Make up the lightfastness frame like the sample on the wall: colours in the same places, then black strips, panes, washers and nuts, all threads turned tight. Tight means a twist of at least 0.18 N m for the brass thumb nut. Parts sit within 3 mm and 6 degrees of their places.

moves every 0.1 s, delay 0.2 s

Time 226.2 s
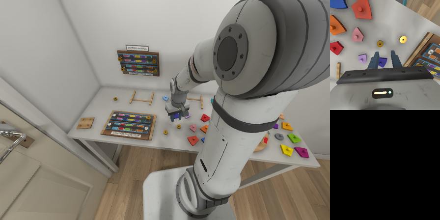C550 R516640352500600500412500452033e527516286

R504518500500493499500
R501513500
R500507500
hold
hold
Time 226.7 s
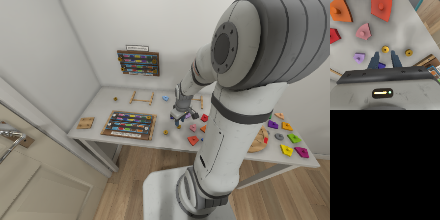C550 R519647351500600500424500435033e527517291

hold
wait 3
R499512500500503500500
R499522500500506500500
R499520500
R500510500
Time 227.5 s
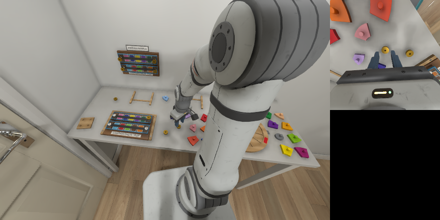C550 R518651351500600500422500437033e526518296

R500506500
R500506500500500501484
R500504500
hold
hold
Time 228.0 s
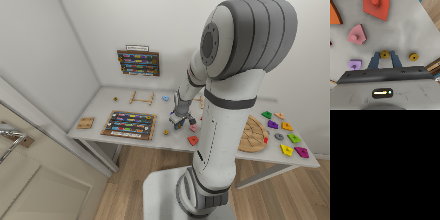C550 R518656351500600500421500439029e526520300

hold
hold
R500493500500500499490
R500484500
R499470500500499500500
R495461499500495500500
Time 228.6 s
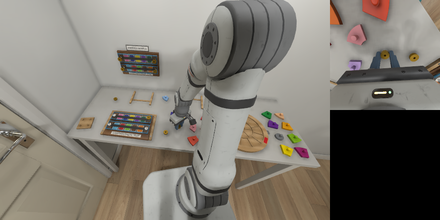C550 R518654351500600500421500439025e526519297

R482467496500482500500
R469480494500469500500
R463491493500462500500
R462497493500461500500
R461500493500461500500
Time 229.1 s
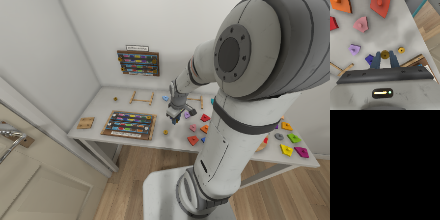C550 R509640349501600500444501417025e526516284

R461501493499460500500
R462500493499460501500
R462500493500461501500
R461500493500461500500
R462500492500461500500
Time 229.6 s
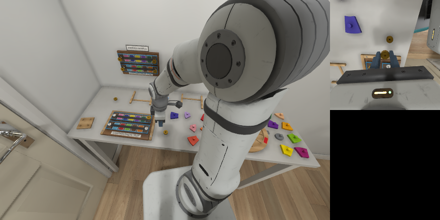C550 R489639345500600500515500401025e520517286

R466500493500465501500
R472501494500471501500
R482506497500481500500
R492511499500491500500
R498511500
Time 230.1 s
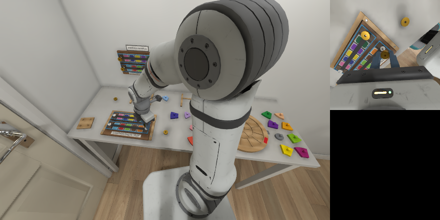C550 R471640342500600500571500429025e514518290

R500508500
R500504499
R500501500500500500500
hold
hold
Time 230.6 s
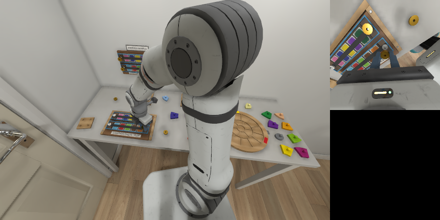C550 R470644342500600500574500433025e512519292

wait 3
R502501502
R505502505
R506502506
R506501505
R504502503
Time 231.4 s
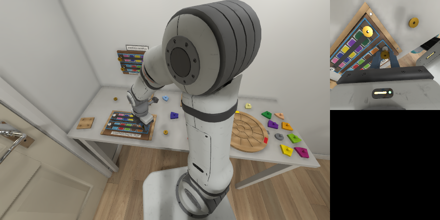C550 R471645343500600500574500433025e512519293

R502504501
R500505500
R500504500500504500500
R500503500500523500500
R500501500500544500500
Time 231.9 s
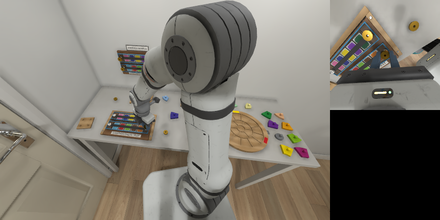C550 R472647344500600500572500431025e511520294

R500500500500554501500
R500500500500556501500
R500500500500556501500
R500500500500556501500
R500500500499556501500
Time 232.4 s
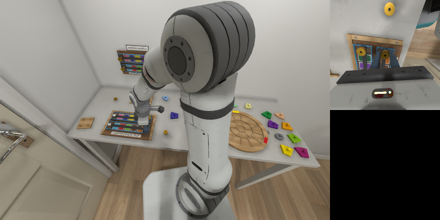C550 R472647344500600500487500401025e511520294

R500500500499556501500
R500500500499556500500
R500500500500556500500
R500500500500556501500
R500500500500556501500
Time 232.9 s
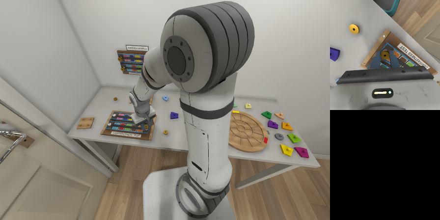C550 R472647344500600500408501461025e511520294

R500500500499556501500
R500500500499556501500
R500500500500556501500
R500500500500556501500
R500500500500556501500
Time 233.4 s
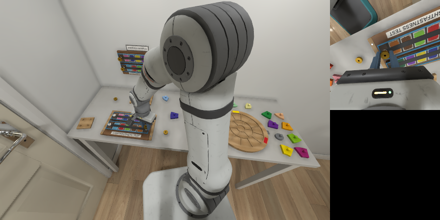C550 R472647344500600500420500560025e511520295

R500500500500556501500
R500500500500556501500
R500500500500556501500
R500499500500556500500
R500499500500552500500
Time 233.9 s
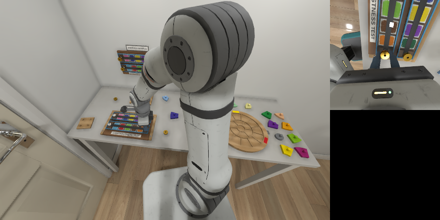C550 R472647344500600500512500599025e511520294

R500499500500533500500
hold
hold
hold
hold
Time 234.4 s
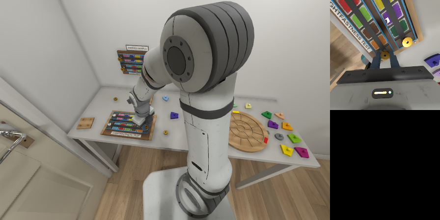C550 R472647344500600500558500582025e511520294

R500499500500498500510
R500499500500493500505
R500499500500474500500
R500500499500456500500
R500500499500447500500
R500500500500446500500
R500500500500445499500
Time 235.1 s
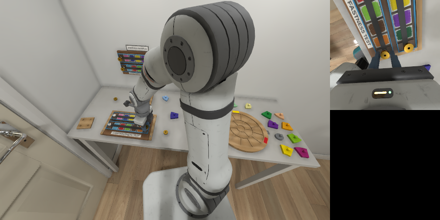C550 R472647344500600500515500599030e511520294

R500500500501445499500
R500500500500445500500
R501500500500446500500
R500500501500446500500
R500499500501445499500
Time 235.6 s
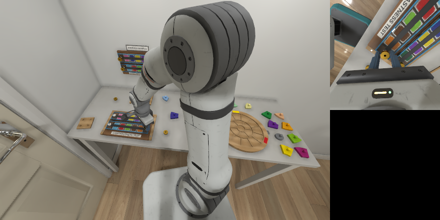C550 R472647344500600500424500565030e511520295

R500500500501445499500
R500500500500445499500
R500500500500446499500
R500499500500446500500
R500499500500445500500
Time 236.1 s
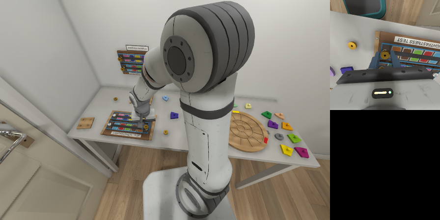C550 R472647344500600500405500469030e511520294

R500500500500445500500
R500500500501445499500
R500500500501446499500
R500500500500446500500
R500500500500445500500
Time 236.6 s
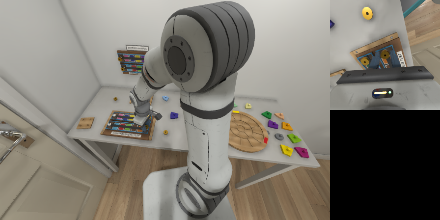C550 R472647344500600500477500403030e511520294

R500500500501445499500
R500499499501445499500
R500500500500446500500
R501500500500448500500
R500500500500458500500
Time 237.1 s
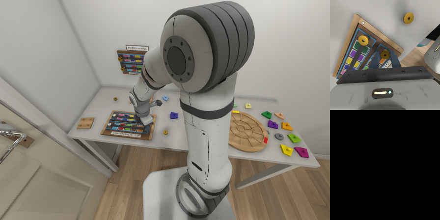C550 R472647344500600500571500429030e511520294

R500499500500472500486
R500500500500487500500
R500500500501501500500
R500500500500524500500
R500499500500546500500
